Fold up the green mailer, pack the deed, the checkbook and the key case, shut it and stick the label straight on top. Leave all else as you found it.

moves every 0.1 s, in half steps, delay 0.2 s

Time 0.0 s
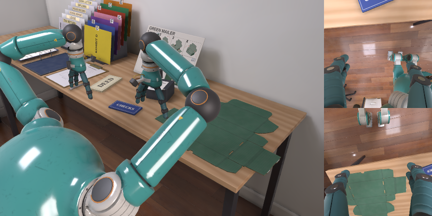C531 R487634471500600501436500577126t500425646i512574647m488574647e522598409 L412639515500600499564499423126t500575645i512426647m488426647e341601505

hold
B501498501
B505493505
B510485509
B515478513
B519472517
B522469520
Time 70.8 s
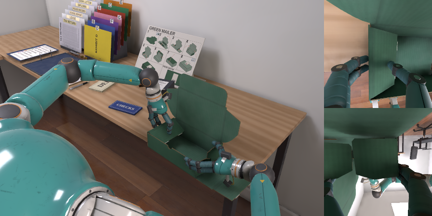C531 R526667442426521564434501424124t500404630i512542651m488547649e546655334 L497670486522597502566486426042t500531646i512471647m488472647e411610494

L502538500509498509500t500494498i500504499m500503499e521504493
L502526502t500490498i500507499m500506499
Lt500487497i500510497m500510498
Lt500491498
Lt500496499i500507499m500506499
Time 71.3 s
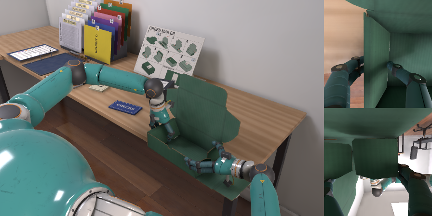C531 R526667442426521564434501424124t500404630i512542651m488547649e546655333 L497678486516598510568496427038t500527645i512472647m488472646e416611493

Lt500500501i500504500m500503500
Rm500495499 Li500505499m500504499
Ri500498500m500498500 L502504500498500498500t500494498i500511497m500510497
Ri500501500m500501500 L500506502494502497500t500485494i500517495m500516495
Ri500502500m500505500 L499506504491502495500t500482493i500519495m500518495
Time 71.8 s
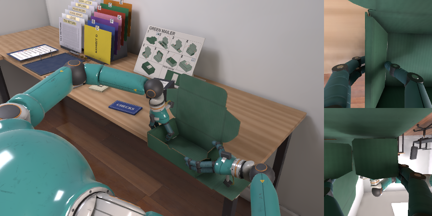C531 R526667442426521564434501424123t500404630i512542651m488546649e546655334 L497678486515598510568497427032t500523645i512474646m488474646e416611493

Ri500503501m500506501 L499506506493502493500t500484494i500518495m500517495
Ri500504501m500506501 L499506504493502493500t500485494i500517495m500516495
Rt500498499i500522499m500519500 L497508504491502493500t500484494m500515496
Rt500496497i500534491m500533491 L497510506491504491500m500514496
Rt500495495i500540484m500538484 L495510507488504487500t500482493i500514496
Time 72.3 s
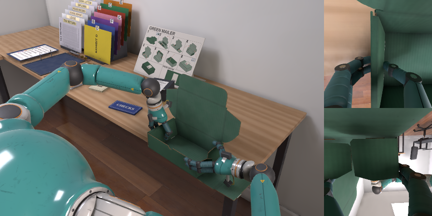C531 R527668442427521565434501425126t500403630i512545652m488551650e546655334 L496679487520598505567490427020t500518643i512481645m488481644e412612494

Rt500495495i500527487m500528484 L495510507488504487500
Rt500495495i500520488m500516489 L493510509488504487500i500512497m500511497
R502506502 L493510507488504487500
R499492504t500495496i500507495m500503498 L493510507488504487500t500479491i500512497m500510498
R498458502491498509500t500495495 L495510507495502493500
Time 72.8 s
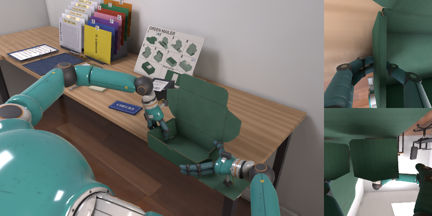C531 R526668442426521564434502425126t500400627i512589638m488593635e546655334 L495679488530595496563477426016t500519644i512485644m488486643e404615497

R500416500493498509500t500495495 L497508504502498502500
R498392502495498507500t500498498 L498508502507498507500t500481491i500510497m500508498
R487396512495496507500 L500506500509498509500
R466426535495496507500t500499499 L500506500512498511500t500485493i500510497m500509497
R442466562497496504500 L500506502510496511500
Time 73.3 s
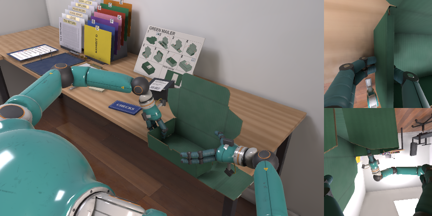C531 R526652443425520563435495424126t500399626i512596633m488596633e549648334 L494679489533594494562473426005t500512642i512490643m488490643e401616497

R428492578497496504500 L500506502507498507500t500485493i500511496
R424502581497498506500 Lm500510497
R426516579497498506500
R431534576495498505500
R435548571495498505500t500502502
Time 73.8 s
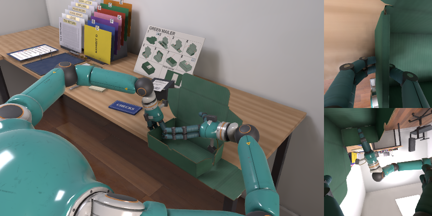C531 R511642458422518560438489422126t500398625i512596633m488596633e549645350 L494679489527596502565483426004t500511642i512490644m488490643e405614496

R438554567497498504500t500504504
R458538548t500505504
R483518521t500503503
R498504502
hold
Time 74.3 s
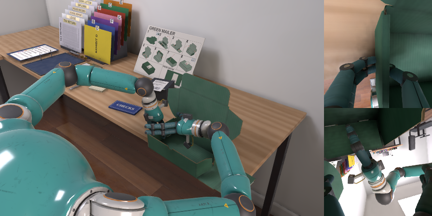C531 R495653476420517557441484421126t500401629i512596633m488596633e541651368 L494679489527596502565483426004t500512643i512490644m488490643e405614496

hold
hold
L500500500
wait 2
L500502502
R498504502t500506504i500496501m500496502
R489520512t500506505i500495502m500495503
R479536521i500495503m500495503
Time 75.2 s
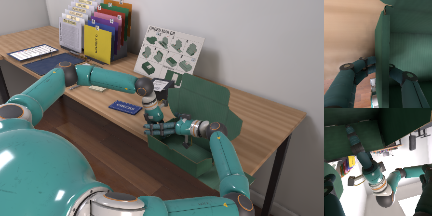C531 R494653476420517557440484421126t500403630i512596633m488596633e540651368 L494679489527596501565483426004t500511643i512490644m488490644e405614496

R477534523t500504503i500496503m500495503
R481522521t500502501i500499501m500499500
R490520513t500508505i500494504m500495503
R495524505t500501501i500499501m500499501
R500530500498500500500t500506503i500495502m500495503
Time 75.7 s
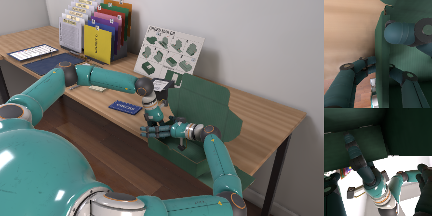C531 R490659480420517557440484421126t500410636i512590636m488590636e537655372 L494679489527596501565483426004t500511643i512490644m488490644e405614496

R500534498t500498499i500501500m500500501
R502542498
R499550496t500496498 Lt500483493i500512496m500511496
R502548498t500496498
hold
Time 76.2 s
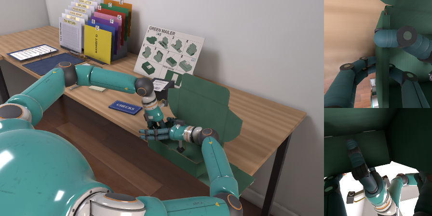C531 R489663481420516558440489421126t500413638i512588638m488588638e535657373 L494679489527596502565483426004t500512643i512490644m488491644e406614496

hold
Rt500497498 Lt500485493i500511496m500510496
Lt500489495i500508497m500507497
R504544499t500496498 Lt500496498i500503499m500503499
R504548497 Lt500499500i500501500m500501500
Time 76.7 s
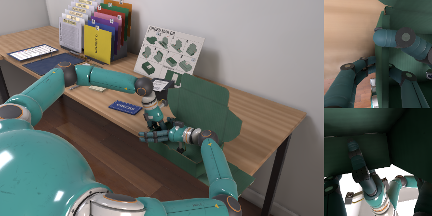C531 R489664481421517558440493420126t500412637i512588638m488588638e535658372 L494679489527596502565483426004t500511644i512490645m488490644e406614496

R506552497t500496498 Lt500499500i500501500m500501500
R506554499 Lm500501500
R506554499t500497498
hold
hold
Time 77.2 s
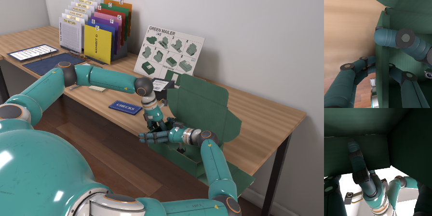C531 R489664481421516559440495420126t500410637i512588638m488588638e534658372 L494679489527596502565483426007t500513645i512489645m488489645e405614496

Rt500498498 Lt500497498i500502499m500502499
R506548499t500496496i500501498m500502498 Lt500501498i500498499m500498499
R506530499t500494495i500503498m500503498 Lt500512499i500486500m500486500
R506508499t500494495m500503498 Lt500523500i500479501m500475501
R508488501t500494495 Lt500530501i500472502m500471502
R510468499 Lt500529501i500470501m500470501
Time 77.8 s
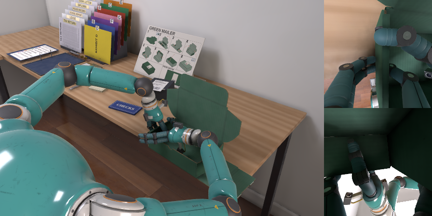C531 R489664481421517558440495420126t500410635i512589637m488589637e535658372 L494679488527596502565483426013t500516644i512485645m488486644e405614496

R525440474m500500499 L498498500501500496500t500527500i500471500m500470500
R539418448495500505500t500500501 L496500497503498492500t500527500i500476500m500460498
R553428428501498490500t500503503 L494500497503498490500t500518501i500479500m500458495
R562450421507494477500 L494494499503500494500t500513500i500486500m500464493
R569474414510492468500 L492466499502498502500t500504500m500477492
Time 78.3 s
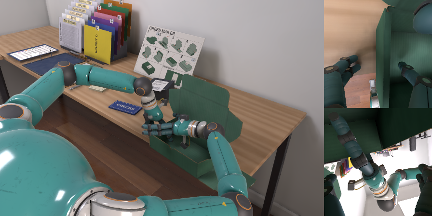C531 R494652475420518557440485421126t500404631i512591636m488590636e541651367 L495678488530595503564482426098t500560646i512443647m488447647e404613497

R571496410510492466500 L497426496503496510500t500503500m500502501
R568514402509492464500t500501501 L509412493506498511500m500513506
R561524401510492466500 L524424487505500507500t500501500m500515506
R559530401510492466500 L546454470505500505500m500510503
R559532401510492466500 L562482449507502507500t500499500e581482471
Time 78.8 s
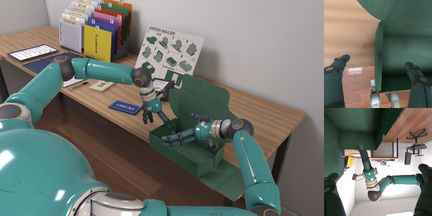C531 R511647451425535555443508418126t500407634i512591636m488591635e551640346 L494665487527596507566486426126t500573646i512429647m488419643e405607496

R559532401510492466500 L568500438510502511500
R559532401510492466500 L564510439511502509500
R560530403510492466500 L545540458511502509500
R562530403510492466500 L525570476509502507500
R564534405510492466500 L511588490507502505500
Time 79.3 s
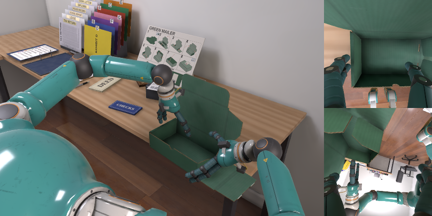C531 R528656425435553555455532416126t500408634i512591636m488591635e551634320 L509660475520597513566496425126t500572646i512429647m488429646e425603487

R562542409510492466500 L502586498
R560556417510494466500e474448439 L500562500
R558568424510494466500e475452449 L498540500e502512500
R557576428510492466500 L500526500e502508500
R553584432508492467500 L498526500e498514502
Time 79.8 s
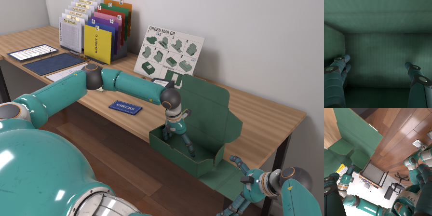C531 R545667400450565557474551418126t500408634i512591636m488591635e545621298 L512679472516597518565503424126t500572646i512429647m488429646e433612484

R542594452508494471500 L498526498
R529608472507496477500
R515620488502498488500 Lm500501501
R504614497 L498526500
R498572502500500498500 Lm500502501
